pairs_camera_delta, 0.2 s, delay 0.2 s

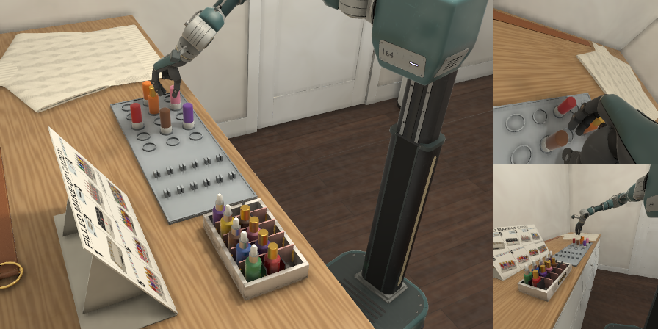R -233 -215 1535, -1 80 60, -92 -25 31, 26, tips 15 27 124, 23 67 125, 6 67 125, -10 41 66, -22 39 60. Base. Camera 913, 2 -80 -60

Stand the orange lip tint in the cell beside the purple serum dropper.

position x=-49 y=-52 z=+75 rotation rx=+0.0 ry=+0.0 rz=+0.1 grip=-1 thumb thumb_x=+0 thumb_y=+0 thumb_z=+0 index index_x=+0 index_y=+0 index_z=+0 middle middle_x=+0 middle_y=+0 middle_z=+0 ring ring_x=+0 ring_y=+0 ring_z=+0 little little_x=+0 little_y=+0 little_z=+0 | base forward=+0 left=+0 turn_left=+0.0
